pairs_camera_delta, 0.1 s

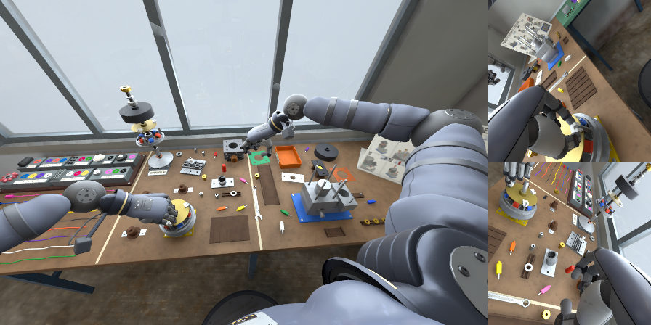R 45 -26 614, 0 71 71, -98 -12 12, 20, tips 17 22 106, 17 72 108, 6 43 74, -10 40 66, -21 39 60. L -240 189 520, 10 58 81, -99 14 2, 4, tips 15 -32 124, 16 -59 126, 6 -44 72, -10 -40 63, -21 -39 57. Base. Head -24 45. Camera 1388, 0 -71 -71

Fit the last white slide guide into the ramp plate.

R: position x=+1 y=+0 z=+0 grip=+1 thumb thumb_x=+0 thumb_y=+0 thumb_z=+0 index index_x=+0 index_y=+1 index_z=+0 middle middle_x=+0 middle_y=+0 middle_z=-1 ring ring_x=+0 ring_y=+0 ring_z=-1 little little_x=+0 little_y=+0 little_z=-1 | L: position x=+1 y=-2 z=-1 rotation rx=-1.0 ry=-4.2 rz=+4.2 grip=-4 thumb thumb_x=+1 thumb_y=-11 thumb_z=-3 index index_x=+2 index_y=+12 index_z=-4 middle middle_x=+0 middle_y=+0 middle_z=-2 ring ring_x=+0 ring_y=+0 ring_z=-3 little little_x=+1 little_y=-1 little_z=-2 | base forward=+0 left=+0 turn_left=+0.0
